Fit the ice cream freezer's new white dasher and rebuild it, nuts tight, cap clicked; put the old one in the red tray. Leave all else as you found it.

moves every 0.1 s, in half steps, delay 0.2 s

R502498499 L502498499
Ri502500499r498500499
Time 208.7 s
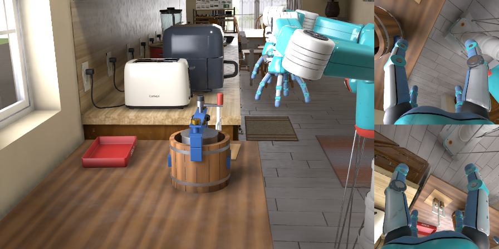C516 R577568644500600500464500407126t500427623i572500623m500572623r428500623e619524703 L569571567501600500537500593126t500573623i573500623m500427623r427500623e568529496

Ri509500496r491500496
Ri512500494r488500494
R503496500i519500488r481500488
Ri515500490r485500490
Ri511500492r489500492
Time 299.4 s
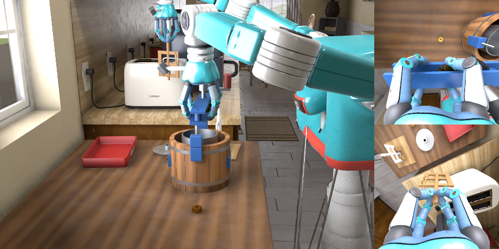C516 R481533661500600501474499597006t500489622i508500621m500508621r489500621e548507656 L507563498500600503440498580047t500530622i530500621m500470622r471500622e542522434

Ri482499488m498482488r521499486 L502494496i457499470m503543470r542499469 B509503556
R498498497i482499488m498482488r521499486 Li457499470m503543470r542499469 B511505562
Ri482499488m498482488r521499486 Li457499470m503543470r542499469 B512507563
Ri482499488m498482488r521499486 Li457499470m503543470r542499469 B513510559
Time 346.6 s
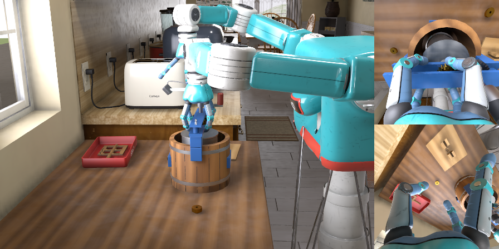C516 R500563615501600500489500401046t500470623i593500612m500530623r404500608e551516667 L507586551500600503440498580048t500531622i531500622m500470622r470500622e523532478

R442524446 Lt500503500i503500500m500498500r497500500
R452550456 L502498499i502500500m500498500
R470572472 Lt500502500m500498500
R487586487e485536491 L503492500t500501500
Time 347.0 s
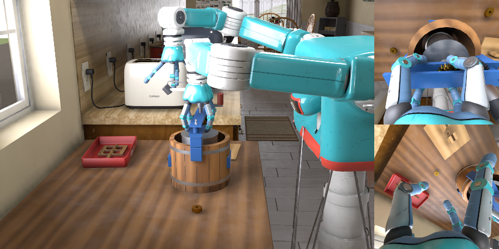C516 R488566603501600500490500401046t500470623i593500611m500530623r403500608e540519654 L507586551501600504440497580055t500535623i534500622m500467622r467500622e523532478

R498590497 L503476500t500500499
R503590500 L503460500t500499500
R503592500 L502448499498498501500
R503592500501500502500 L502440496498494501500t500498501i497500501m500503501r502500501
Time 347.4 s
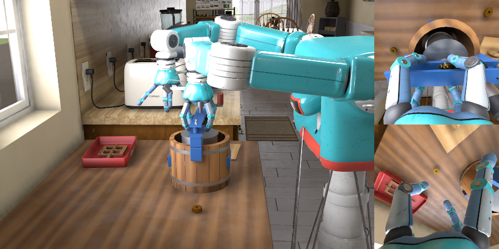C516 R483587599501600500489500401046t500470623i593500611m500530623r403500608e535530651 L507583551501600504440497580058t500536622i535500622m500465622r465500622e523530478

R503586500e492540496 L500436477500486500500t500496501i496500501r503500501
R503576500e496534495 L500438454500480500500m500504501
R502558499 L499460424499478498500i499500500m500501500e509480434
R502540499e496522495 L497482406499476498500t500491497i487500496m500513496r513500496
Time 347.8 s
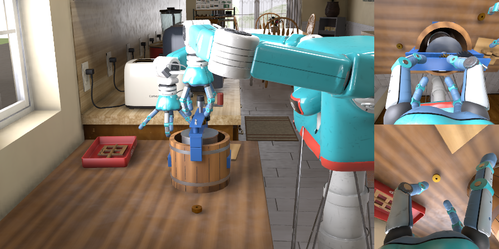C516 R483606600501600500489500401046t500470623i593500611m500530623r403500608e534538650 L506572549500600503436498577054t500534623i534500623m500466623r466500623e524524477

R503520500 L495496397499476498500t500498500i498500500m500502500r503500500
L496494398498478501500t500492498i489500497m500511497r510500497
L497508400497476500500t500502501i504500502m500496502r496500502
R503498500 L497520406499474498500
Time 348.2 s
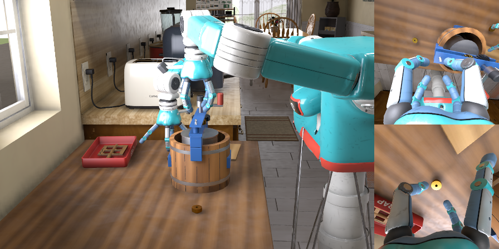C516 R483615599500600500489500401046t500470623i593500611m500530623r403500608e533542649 L505567529500600503423498564040t500527622i526500622m500474621r474500621e527522459

L496548424499472498500t500504501
L497574448497472500500
L500590474497474500500i501500500m500499500
L501598492498478501500
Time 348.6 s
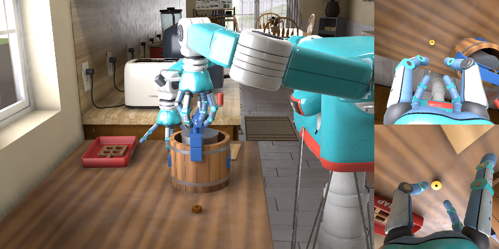C516 R483615599500600500489500401046t500470623i593500611m500530623r403500608e533542649 L504573509500600502412499548044t500529623i529500623m500471623r471500623e533525442

L500600500500478500500
L501598502500478500500
L501594502498478501500
L500586500498480501500
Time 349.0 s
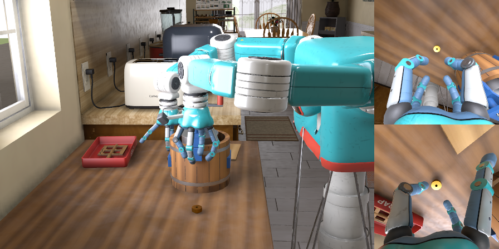C516 R483615599500600500489500401046t500470623i593500611m500530623r403500608e533542649 L504595506500600501405500531046t500529623i529500623m500470623r471500623e533535439

L502566499500486500500
L503544500500490500500e498518504
L501520502
hold
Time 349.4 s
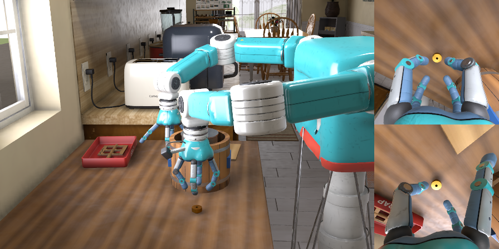C516 R483615599500600500489500401046t500470623i593500611m500530623r403500608e533542649 L504614505500600500401500517046t500529623i529500623m500470623r471500623e531546440

hold
hold
R503512500t500502499m500498499 L499512498t500499500i497500499m500503499r503500499
R504528502t500508498i502500498m500490497r503500502 L496528498t500493498i489500497m500511497r511500497
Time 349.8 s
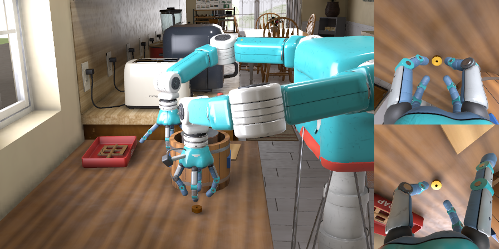C516 R483615599500600500489500401046t500470623i593500611m500530623r403500608e533542649 L504617506500600500401500514046t500529623i529500623m500470623r471500623e531546441

R502536503t500502499i503500497m500498499r500500501 L499534498t500499499i497500499m500503499r503500499
R502534503t500506498i502500499m500491497r503500502 L500532500t500494498i491500497m500509497r509500497
R503530500t500501501i504500497m500501502r499500499 L500530500t500500502i500500502m500500502r500500502
R502522499t500502501m500499502r499500499 L502524499t500498502i500500502m500501502
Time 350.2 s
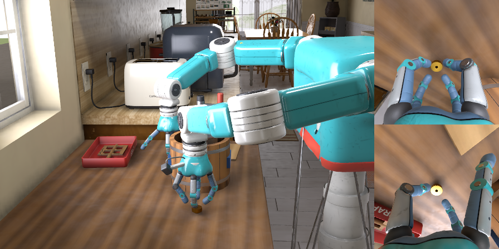C516 R484623600501600500489500401036t500475622i593500612m500524621r405500609e533547649 L503624505500600500401500515036t500526622i523500621m500477621r477500621e531551442

R503512500t500500501m500500501r498500499 L502512499t500499501
Rt500508497i499500501m500488495r501500501 Lt500494498i491500497m500508497r509500497
Rt500502500i501500499m500496499r500500501 Lt500499500i499500500m500500499r501500500
Rt500506498i499500501m500491497r504500504 Lt500497500i497500500m500503500r504500500
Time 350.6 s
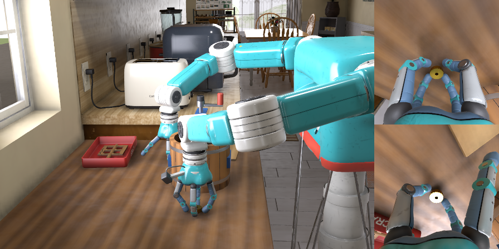C516 R484627600500600500489500401029t500478622i595500610m500521622r404500609e533549648 L503628505500600499401500515031t500523623i522500623m500479623r478500623e531553442

Rt500509496i497500503m500487494r505500504 Lt500497501i498500501m500501501r502500501
Rt500514493i494500505m500481490 Lm500502501r504500500
Ri493500505m500483491r505500504 Lt500496500i496500500m500504500r504500500
Rt500513494i494500504r505500504 Lt500496500i499500500m500504500r501500500
